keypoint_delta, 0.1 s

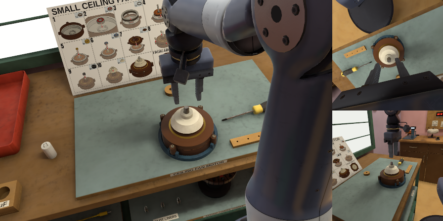R 13 481 487, 0 100 1, -99 0 -15, 44. Base. Camera 674, -6 73 68, 100 8 0

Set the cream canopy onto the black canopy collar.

R506479473501499500501499500
